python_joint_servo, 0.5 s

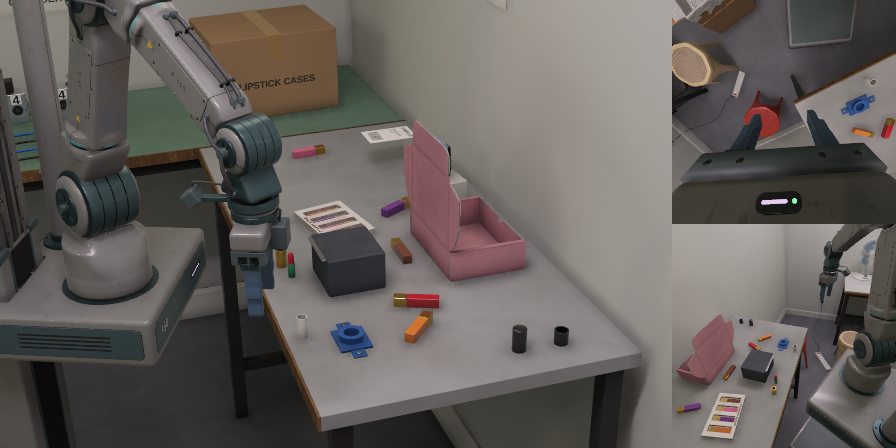R joints 41 11 2 112 0 56 -39, 391 -267 229, 1 0 -100, 0 100 0, 65. Torso joints 498. Base. Camera 690 -1487 941, -14 89 -44, 99 14 -4
arm.servo_j([0.707, 0.194, 0.031, 1.961, -0.003, 0.978, -0.675])
arm.gripper.move(0.065)
torso.move(0.498)
base.move(0.000, 0.000, 0.000)

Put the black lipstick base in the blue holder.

arm.servo_j([0.552, 0.314, 0.092, 1.891, 0.000, 0.875, -0.464])
arm.gripper.move(0.044)
